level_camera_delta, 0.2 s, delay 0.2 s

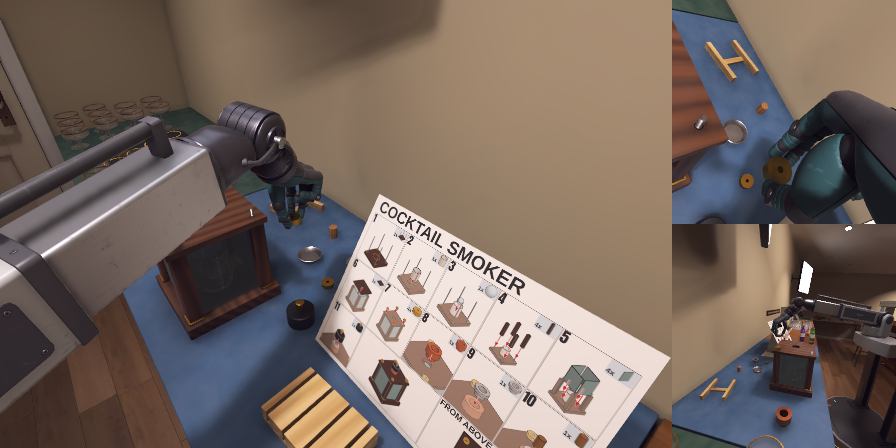R -88 383 591, 0 100 1, 35 -1 94, 19, tips 15 28 122, 24 61 123, 6 63 123, -8 28 65, -17 31 57. Base. Camera 1457, -1 56 83, 100 2 0

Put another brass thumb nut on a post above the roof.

R432462519499479500485t502526490i497486496m499486494r500501497l500500501 B500500500
